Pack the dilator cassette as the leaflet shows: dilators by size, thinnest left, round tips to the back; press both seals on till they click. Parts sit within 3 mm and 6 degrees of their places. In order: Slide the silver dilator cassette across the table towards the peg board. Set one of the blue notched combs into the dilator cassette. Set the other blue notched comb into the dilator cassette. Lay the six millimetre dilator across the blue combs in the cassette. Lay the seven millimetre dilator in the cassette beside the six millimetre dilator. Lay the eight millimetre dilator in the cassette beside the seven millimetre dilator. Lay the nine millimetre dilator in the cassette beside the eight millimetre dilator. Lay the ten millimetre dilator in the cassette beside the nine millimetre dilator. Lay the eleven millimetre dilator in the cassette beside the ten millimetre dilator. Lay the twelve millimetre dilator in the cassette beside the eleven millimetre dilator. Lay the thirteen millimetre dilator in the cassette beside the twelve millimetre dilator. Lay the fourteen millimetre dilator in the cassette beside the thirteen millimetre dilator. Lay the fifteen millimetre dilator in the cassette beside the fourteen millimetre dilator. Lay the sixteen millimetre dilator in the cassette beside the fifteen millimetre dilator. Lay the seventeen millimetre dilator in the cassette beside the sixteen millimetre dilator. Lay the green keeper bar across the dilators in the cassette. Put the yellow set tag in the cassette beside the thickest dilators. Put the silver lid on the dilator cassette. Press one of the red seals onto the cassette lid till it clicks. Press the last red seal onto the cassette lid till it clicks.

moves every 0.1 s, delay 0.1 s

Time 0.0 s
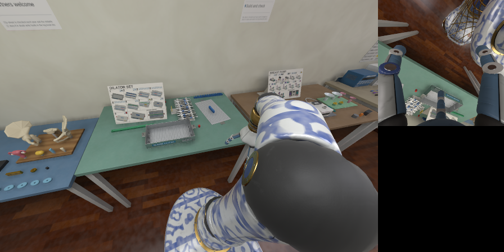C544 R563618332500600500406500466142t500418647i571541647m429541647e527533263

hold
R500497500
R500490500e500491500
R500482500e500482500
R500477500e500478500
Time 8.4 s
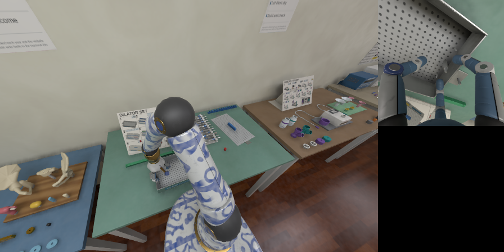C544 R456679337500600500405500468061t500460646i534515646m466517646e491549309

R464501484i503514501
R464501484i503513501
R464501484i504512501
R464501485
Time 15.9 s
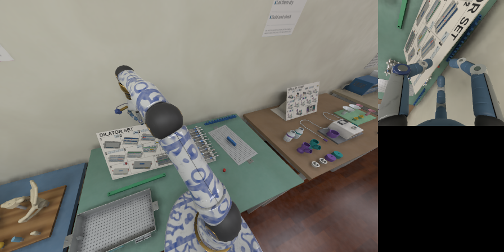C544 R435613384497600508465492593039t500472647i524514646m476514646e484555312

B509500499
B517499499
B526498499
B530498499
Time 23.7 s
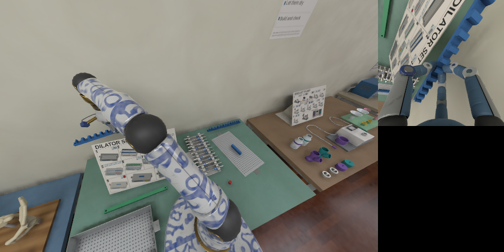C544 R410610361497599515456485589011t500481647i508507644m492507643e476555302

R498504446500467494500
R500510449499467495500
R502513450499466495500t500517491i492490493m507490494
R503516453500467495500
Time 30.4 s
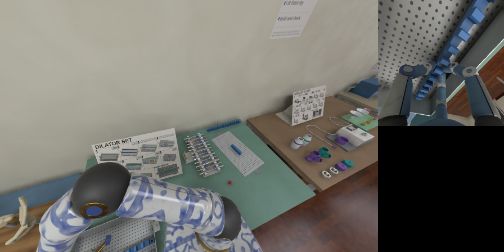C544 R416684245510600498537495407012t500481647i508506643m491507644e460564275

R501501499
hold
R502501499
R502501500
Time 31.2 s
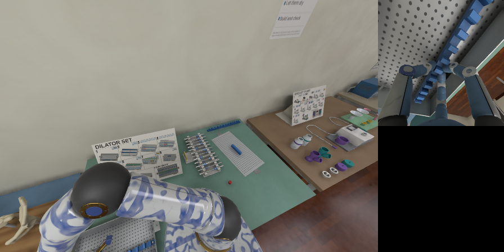C544 R416684245509600498537495407012t500481647i509507644m491507644e460564274

R499500501
hold
R500499500
hold
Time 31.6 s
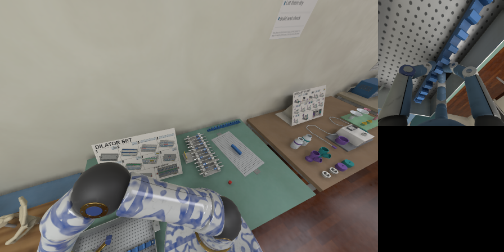C544 R416684245510600498537495407012t500481647i509507644m491507644e459564275

hold
Ri498489496m502490497
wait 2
R500502500
R500504500
R500504500
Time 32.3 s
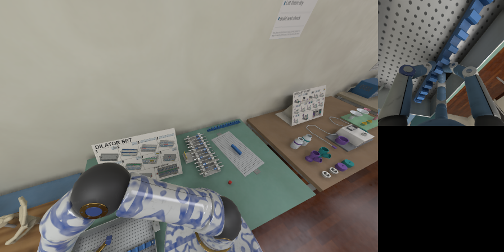C544 R416685244510600498537495407012t500481647i509507644m491507644e459564274

R500503501
R500502501
hold
R500500500
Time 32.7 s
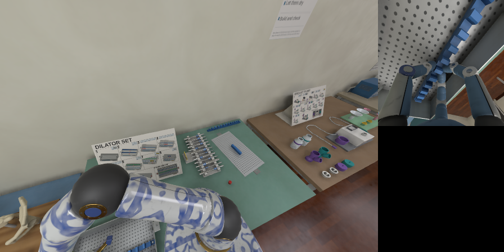C544 R416686244510600498537495407012t500481646i509507644m491507644e459565274

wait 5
Rt500516492i497491497m503492497
Rt500507497i499496499m501496499
Rt500499500i501500500m499500500
Rt500499500i501501500m499500500
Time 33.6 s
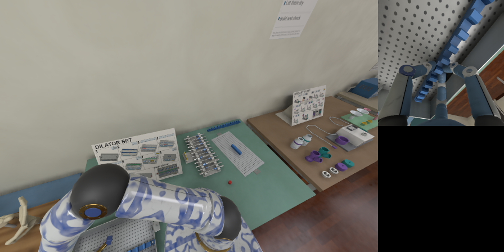C544 R416685244510600498537495407012t500480647i509507644m491507644e459565274

Rt500499500i502501500m498501500
Rt500499499i503501500m497501500
Rt500496500i505502501m494502501
Rt500496499i510504502m490504502
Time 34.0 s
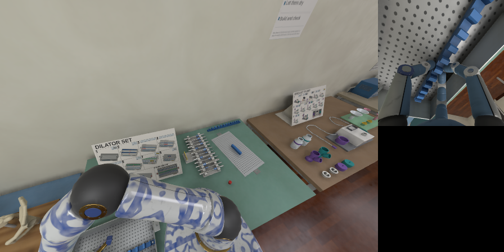C544 R416685244510600498537495407017t500478647i511508644m489508644e459565274

Rt500497500
Rt500501500i507503502m494503502
Rt500501500
hold
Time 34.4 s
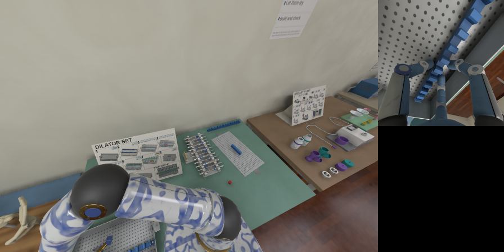C544 R416686244510600498537495407031t500475647i520512646m480512646e459565274

hold
R501487500m499500500
R501475500t500497500i503502500m496501500
R501468500i504502500
R500466501501501500500
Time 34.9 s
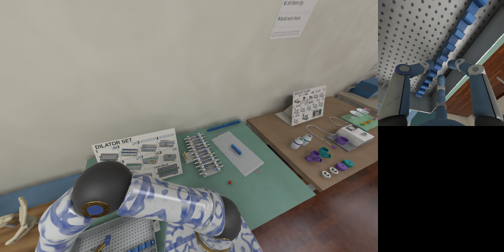C544 R416680244509600498537495407033t500475646i521512646m479512646e461562275

R500464506501505500500m499501500
R501463513501510500500
R502467524502519500500
R504474534504528499500
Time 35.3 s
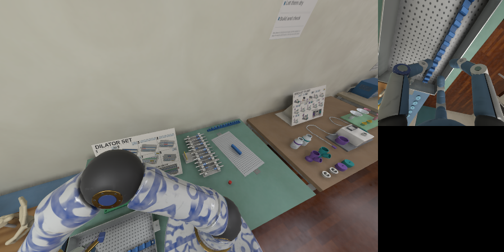C544 R416665247509600499530496405039t500473646i524514646m476514646e469554277

R505479538504532499500
R505480539504532500500
R504480540504533501500
R505481540504533500500
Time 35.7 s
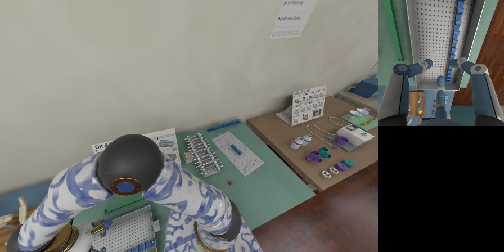C544 R418655262508600500486501401039t500472646i524514646m476514646e478547279

R505481540504533500500
R504480540504532501500
R504480540504532501500
R504481539503532501500
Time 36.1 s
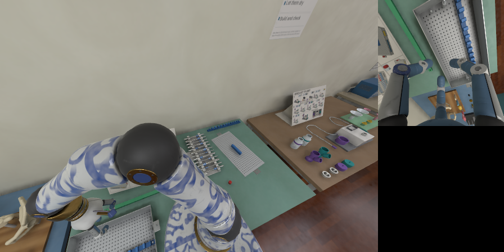C544 R420647279507600502441505420039t500472646i524514646m476514646e486543281

R504483535503529501500
R504485530503525501500
R503488523502518501500
R502491515501512500500
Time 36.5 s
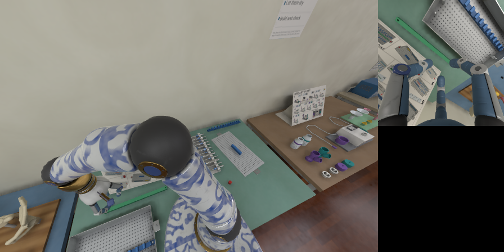C544 R422639294506600503412506452039t500472646i524514646m476514646e491541282

R501494508501507500500
R500496504501504500500
hold
hold
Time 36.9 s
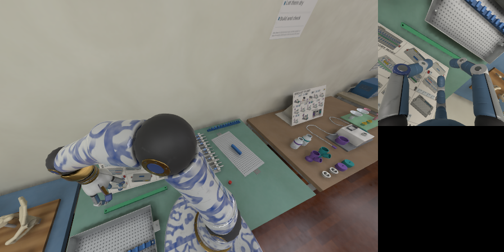C544 R423636299505600503407506464039t500472646i524514646m476514646e492540283

hold
B500496500
B501484499
B503470499
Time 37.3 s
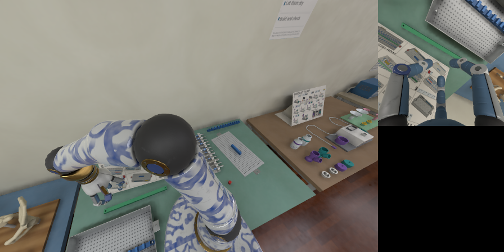C544 R423636299506600504407507464039t500472646i524514646m476514646e492540283

B504460499
R502499501 B503457499
B503463499
B502476499
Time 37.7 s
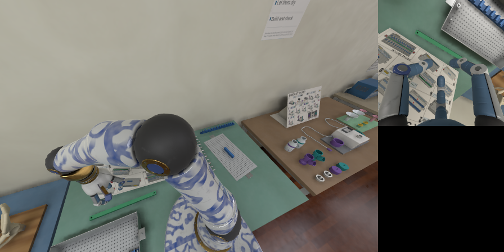C544 R423636299505600504407506464039t500472646i524514646m476514646e490540282

hold
hold
hold
hold
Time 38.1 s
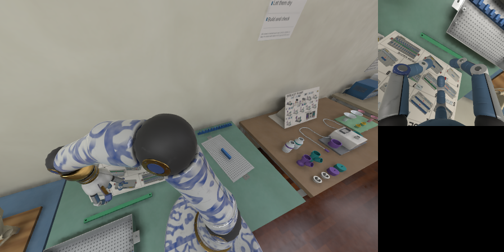C544 R423636299505600504407506464039t500472646i524514646m476514646e492540283

hold
hold
hold
hold
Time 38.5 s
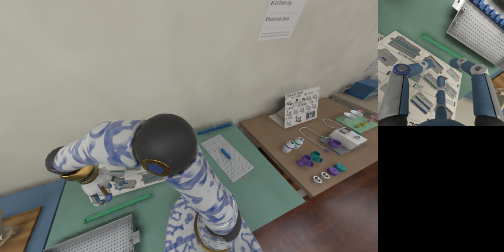C544 R423636299505600504407506464039t500472646i524514646m476514646e492540283

R507505506500505500500
R516513512501512501500
R527523520502520502500
R535530525502525502500
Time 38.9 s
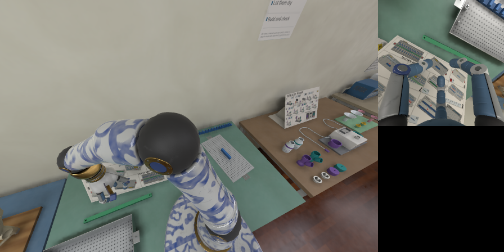C544 R427640302505600504403506475039t500472646i524514646m476514646e493540283

R541533528502528502500
R545532530503530502500
R547528530503531502500
R549525530503532503500
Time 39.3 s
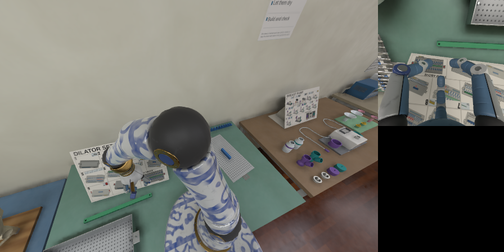C544 R445654314503600505402502517039t500472646i524514646m476514646e497538285

R550522531503533503500
R550519532502533503500
R549515532502533503500
R548513532502533503500
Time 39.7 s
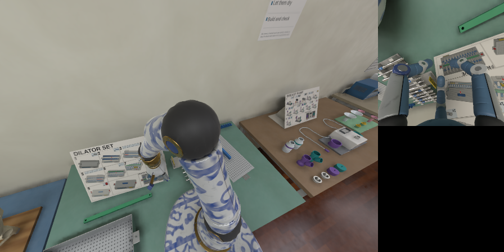C544 R466663328501600507421497562039t500472646i524514646m476514646e502537288

R546510532502533503500
R544508533502533503500
R542506534502534503500
R540504534502534503500
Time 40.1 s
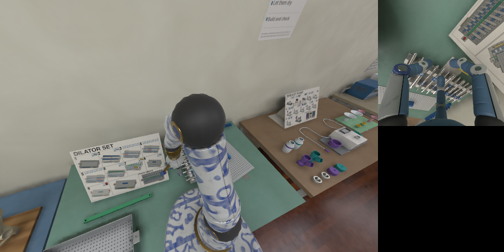C544 R486668341500600509461492592039t500472646i524514646m476514646e505538294

R537503534502533503500
R534502533501533503500
R533500534501533504500
R532500534501533504500
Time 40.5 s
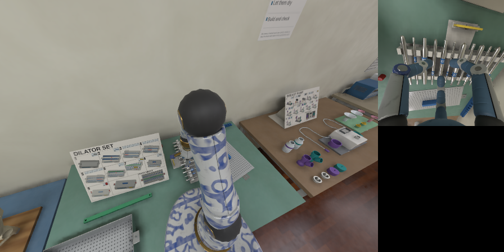C544 R501669356499600510510490599039t500472646i524514646m476514646e507540302

R531500534501533504500
R529500534501533504500
R528499535501533504500
R527499535501534504500e497512520
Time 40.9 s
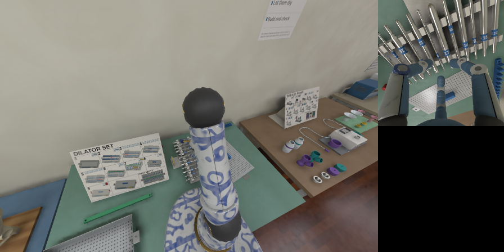C544 R514669370498599511556492582039t500472646i524514646m476514646e509543311

R526499534501533505500e497514521
R524499534501533505500e499515522
R525500534501533505500
R524501534501533505500
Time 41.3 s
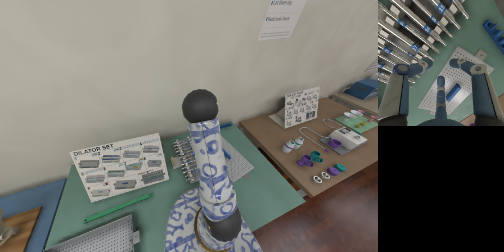C544 R525668385497599513589497545039t500472646i524514646m476514646e508549320

R524501534500533505500
R523500534500533505500
R523500534500533505500
R522501535501533505500
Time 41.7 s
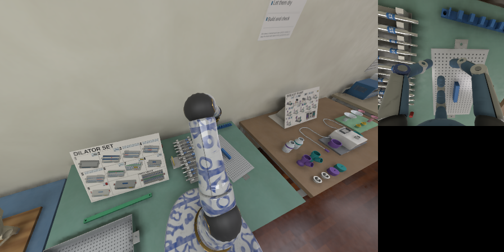C544 R535668400496599514600504497039t500472646i524514646m476514646e509558330

R522501535501533506500
R522501535500533506500
R522501534500533506500
R522501535500533506500
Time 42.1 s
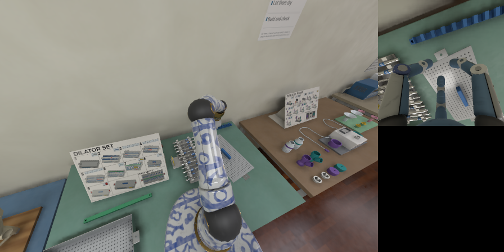C544 R545669415495599515586512451039t500472646i524514646m476514646e511569341

R522502536500533506500
R522505535500533506500
R519511531500529506500
R515515526500524505500
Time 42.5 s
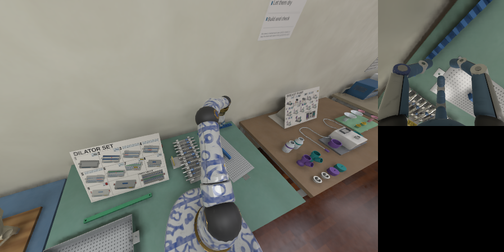C544 R554670429494598516552517416040t500472646i524514646m476514646e519584350

R510516517501516503500
R505514508501508501500
R502510503
R501506501
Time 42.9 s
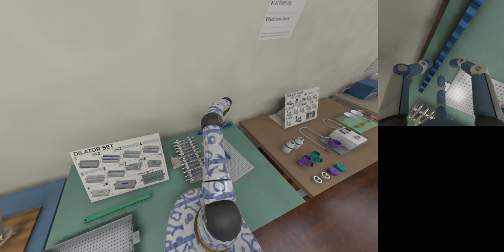C544 R557676435494598517534518408040t500472646i524514646m476514646e526595354

R500503500501500500500
hold
hold
hold
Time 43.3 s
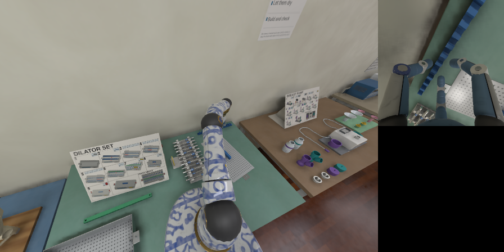C544 R557678436494598518534519408040t500472646i524514646m476514646e526596354

hold
R498507501
R496514502499499500500
R496518501
R498516500
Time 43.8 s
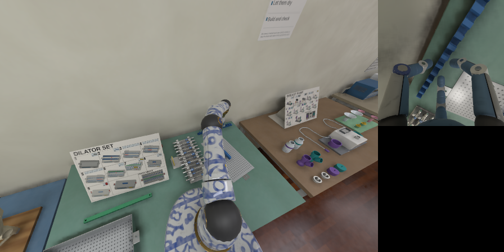C544 R556681436494598517534518408040t500472646i524514646m476514646e526598354

R499512500
R500507500
R500504500
hold
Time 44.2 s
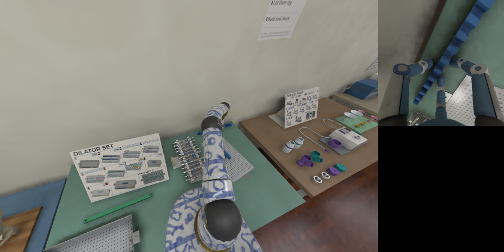C544 R556686436494598517535518408040t500472646i524514646m476514646e526601355

hold
Rt500502500i498499500m502499500
Rt500508500i494496500m507496500
Rt500511500i491494500m510494500
Rt500505500i495497500m504498500
Rt500504499i494497498m506496498
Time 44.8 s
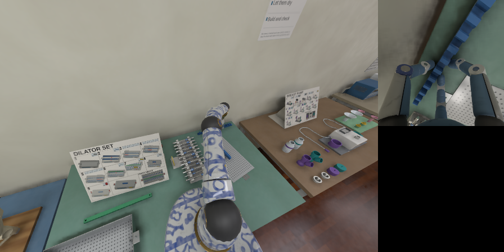C544 R556686436494598517535518408028t500479646i520511646m481511647e526601355

Rt500508495i489494494m511493493
Rt500514493i483490490m518489490
hold
Rt500514494i490491494m511491493
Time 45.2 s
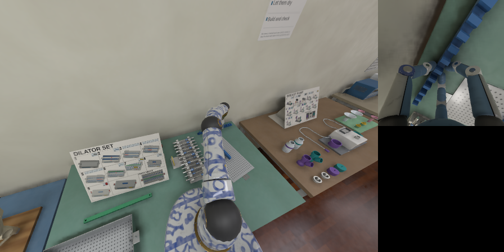C544 R556686436494598517535518408015t500481645i511509643m489509643e526601355

Rt500515493i495492496m505491495
Ri496491497m504490496
hold
hold
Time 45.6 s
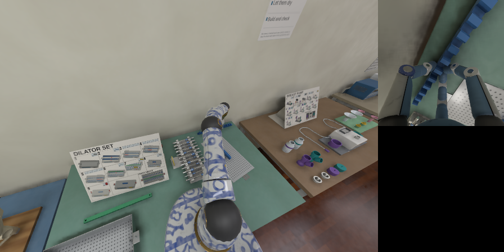C544 R556686436494598517535518408011t500482646i508508642m493508642e526601355

R499485498
R496469495500499499500i497490496m503489495
R488457487500496498500e478464490
R478453477500492498500e468454483
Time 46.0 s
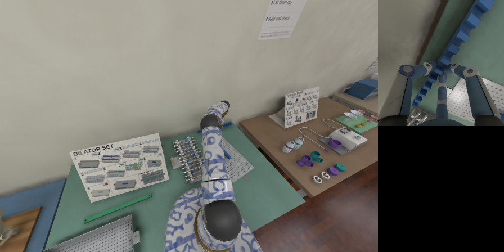C544 R555680435494598517535518408011t500481646i508508643m493508643e524596354

R470456469499489498500i497489496m503488496
R465460465498488497500
R461464464498487497500
R458467463498486497500
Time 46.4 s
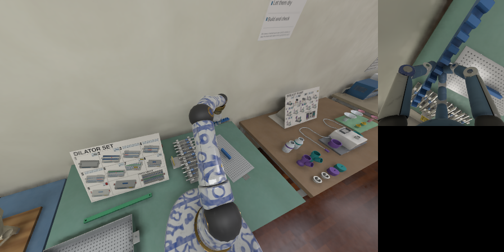C544 R544662424495598517548517414011t500481646i508508642m493508643e510576345

R457467464498485497500i498489496m502488496
R456468466497485497500
R454468467497485497500
R454468468497485497500i499489496m501488496
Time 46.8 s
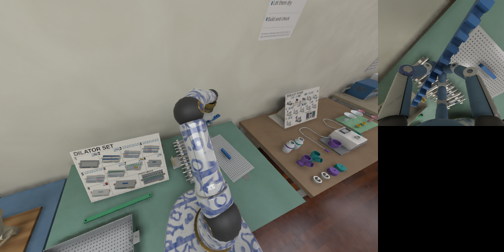C544 R526648409495599515565514426011t500481646i508508643m493507643e499560328

R453468468498485498500
R452468469498484498500e489481462
R452469470498483497500t500516492i500489497m500488496
R452470470498481497500
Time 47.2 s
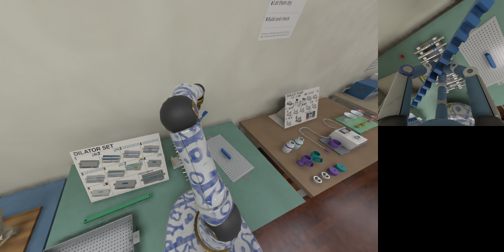C544 R506635395496599512581510442011t500481646i508507643m493507643e494549311

R452471469498480498500
R451472468498480498500m499488497
R450473468498478497500
R450475467498476497500i501488497
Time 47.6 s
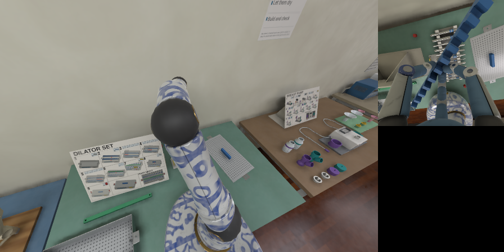C544 R486623382497600509594506466011t500481646i508507643m493507643e494543297

R451476466498474498500
R451479464498473498500
R451482462498471498500
R452485460498470498500
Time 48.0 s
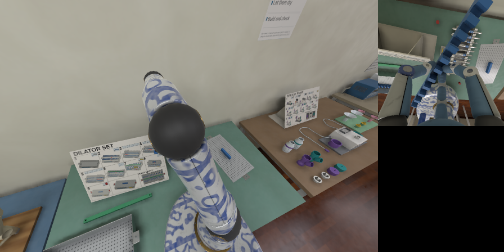C544 R465613368498600506600502502011t500481646i508507643m492507643e496540289

R453490457498469498500
R455495454498468498500
R458500452497469499500
R461504451497469499500
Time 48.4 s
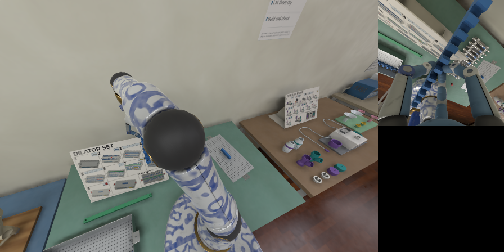C544 R445609350499600504589499546011t500481646i509507643m492507643e495539284

R464510449497470500500e493501487
R466515448498471500500
R469519447498472500500t500517491
R473521448498473500500
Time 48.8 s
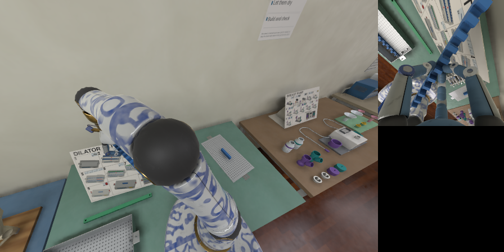C544 R429613328500600500560500580011t500480646i509507643m492507643e492539278

R474524449497475500500
R475526449497476501500
R477529450497477501500
R479532450498478501500
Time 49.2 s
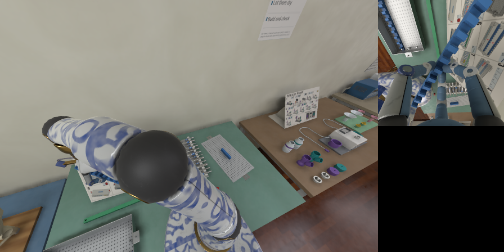C544 R418623306501600498526502597011t500481646i509507643m492507643e488541274

R479534452498479501500
R479536453498480501500
R480538455498481501500
R481540457497483501500
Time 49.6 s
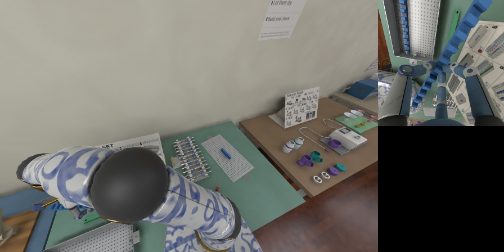C544 R408638285502600496494505600011t500481646i509507643m492507643e480546269

R482544460497485502500
R484546465498487502500e475522487
R489541474499490501500
R493534483499494501500
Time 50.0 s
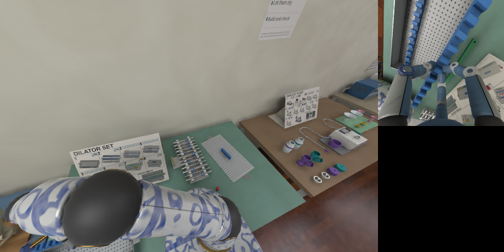C544 R400657268503600493471507595011t500481646i509507643m492507643e469555264

R496525491499497501500
R498517497
R499510499
R500506500
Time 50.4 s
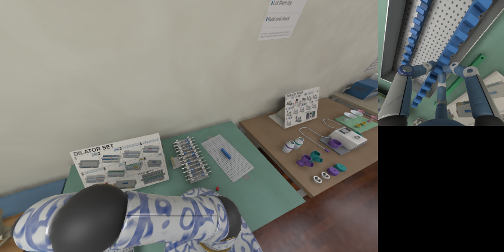C544 R398668263503600493465508593011t500481646i509507643m492507643e463561262

hold
hold
R501500500500499501500
Rt500518491m498489498
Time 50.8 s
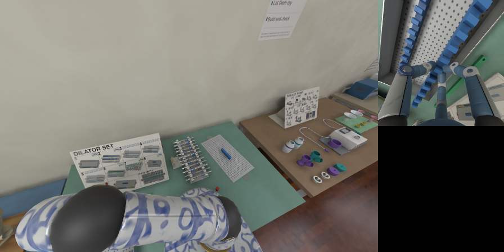C544 R398670263503600493465508593011t500481646i509507643m492507643e463561262

R500499500500500500500
hold
hold
hold
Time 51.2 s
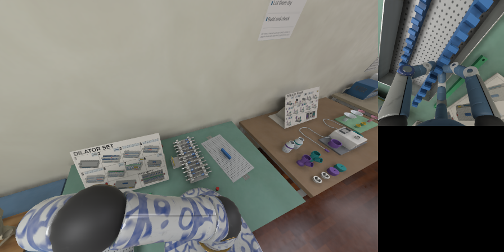C544 R398670263502600493465508593011t500481646i509507643m492507643e463561262

R501509501501500503500
R502519501503500505500
R501523500
R500520500
